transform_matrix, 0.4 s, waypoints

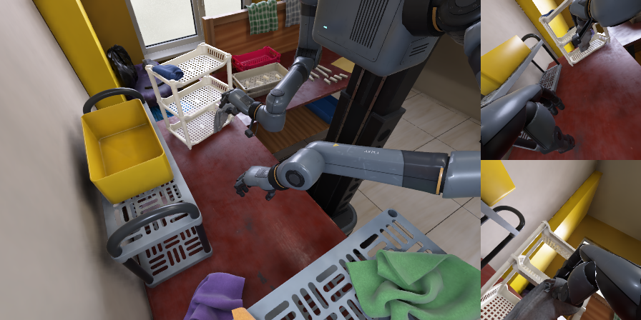R 389 -249 210, 29 -74 -61, 23 -57 79, 7, tips 13 28 124, 24 51 125, 6 53 126, -13 48 121. L 451 113 152, 3 -4 -100, -52 85 -4, 52, tips 17 -12 124, 27 -81 125, 6 -81 124, -16 -81 121. Base. Camera 666 444 743, -29 -59 -75, -88 47 -3
right matrix: 0.930 0.229 0.288 0.389 0.368 -0.569 -0.735 -0.249 -0.005 0.789 -0.614 0.210; gripper: 0.007; thumb: 0.013 0.028 0.124; index: 0.024 0.051 0.125; middle: 0.006 0.053 0.126; ring: -0.013 0.048 0.121
left matrix: -0.855 -0.518 0.025 0.451 -0.518 0.855 -0.037 0.113 -0.002 -0.044 -0.999 0.152; gripper: 0.052; thumb: 0.017 -0.012 0.124; index: 0.027 -0.081 0.125; middle: 0.006 -0.081 0.124; ring: -0.016 -0.081 0.121
base: 0.000 0.000 0.000

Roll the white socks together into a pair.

right matrix: 0.861 0.332 0.385 0.396 0.508 -0.550 -0.663 -0.233 -0.009 0.766 -0.642 0.210; gripper: 0.000; thumb: 0.018 0.043 0.121; index: 0.023 0.043 0.122; middle: 0.006 0.047 0.123; ring: -0.012 0.047 0.121
left matrix: -0.847 -0.531 0.028 0.448 -0.532 0.846 -0.040 0.115 -0.002 -0.049 -0.999 0.153; thumb: 0.017 -0.013 0.124; middle: 0.006 -0.082 0.124
